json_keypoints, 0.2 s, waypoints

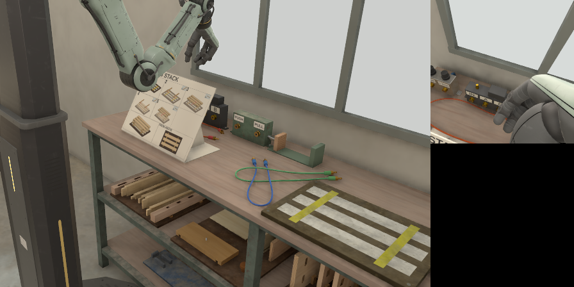R 575 91 339, -24 39 -89, 96 -3 -27, 32, tips 20 30 149, 31 82 150, 8 81 150, -14 49 80. Base. Camera -524 -1090 694, 66 63 -40, 70 -71 5
{"arm": {"points": [603.3, 44.3, 445.7, 549.6, 91.4, 345.8, 599.7, 90.1, 331.8], "thumb": [19.6, 30.4, 148.6], "index": [30.9, 82.2, 149.9], "middle": [8.1, 81.0, 149.8], "ring": [-13.5, 48.8, 79.5]}, "base": [0.0, 0.0, 0.000]}

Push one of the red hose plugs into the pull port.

{"arm": {"points": [614.8, 78.0, 434.0, 556.4, 128.3, 338.4, 606.0, 127.5, 321.9], "thumb": [19.7, 30.0, 148.7], "index": [30.8, 81.9, 149.6], "middle": [8.1, 81.5, 149.8], "ring": [-13.6, 48.8, 79.4]}}
